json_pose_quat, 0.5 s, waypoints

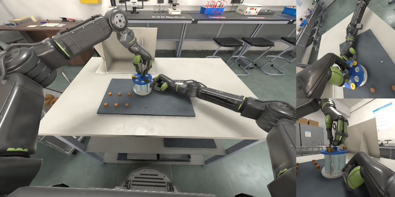R 551 3 876, -2 83 -56, 74 39 55, 0, tips 21 44 81, 17 51 125, 6 43 74, -10 41 66, -22 39 60. L 539 54 979, -4 13 -99, -29 95 14, 11, tips 15 -34 124, 24 -59 126, 6 -62 125, -10 -42 56, -22 -42 51. Base. Head 2 48. Camera 100 3 1274, 67 3 -74, 4 -100 0
{"right": {"position": [0.551, 0.003, 0.876], "rotation": [0.197, -0.352, -0.811, -0.423], "gripper": 0.000, "thumb": [0.021, 0.044, 0.081], "index": [0.017, 0.051, 0.125], "middle": [0.006, 0.043, 0.074], "ring": [-0.010, 0.041, 0.066], "little": [-0.022, 0.039, 0.060]}, "left": {"position": [0.539, 0.054, 0.979], "rotation": [0.011, 0.147, -0.987, -0.070], "gripper": 0.011, "thumb": [0.015, -0.034, 0.124], "index": [0.024, -0.059, 0.126], "middle": [0.006, -0.062, 0.125], "ring": [-0.010, -0.042, 0.056], "little": [-0.022, -0.042, 0.051]}, "base": [0.000, 0.000, 0.000], "head": [0.041, 0.838]}

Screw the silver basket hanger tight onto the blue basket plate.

{"right": {"position": [0.552, 0.002, 0.869], "rotation": [0.198, -0.356, -0.812, -0.419], "thumb": [0.021, 0.045, 0.080], "index": [0.016, 0.052, 0.125], "ring": [-0.010, 0.040, 0.066], "little": [-0.022, 0.039, 0.061]}, "left": {"position": [0.540, 0.054, 0.978], "rotation": [0.003, -0.005, -0.998, -0.070], "gripper": 0.029, "thumb": [0.015, -0.025, 0.124], "index": [0.024, -0.070, 0.126], "middle": [0.006, -0.070, 0.125], "ring": [-0.010, -0.041, 0.058], "little": [-0.021, -0.040, 0.053]}}
